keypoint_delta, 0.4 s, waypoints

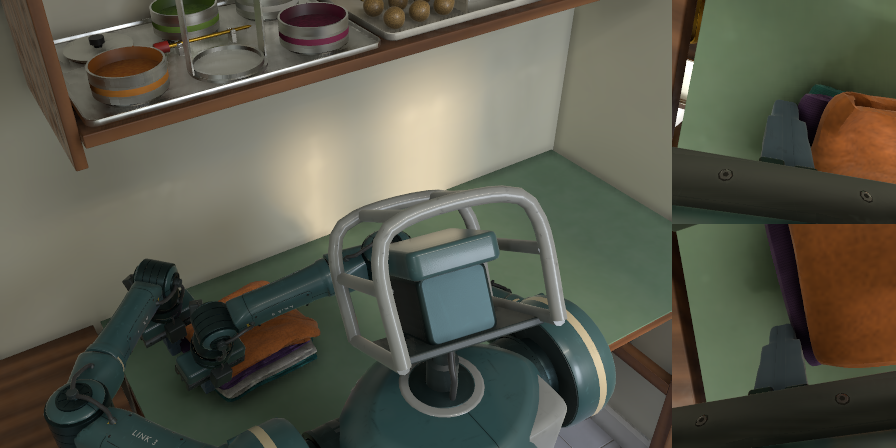R -271 1018 907, -21 94 25, 79 1 62, 0. L -350 1017 1002, -6 98 19, 80 -7 60, 0. Base. Camera 1075, -2 59 80, 100 4 0

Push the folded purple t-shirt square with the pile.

R502500502502500501502500501 L503499501501500503501500503 B500500500
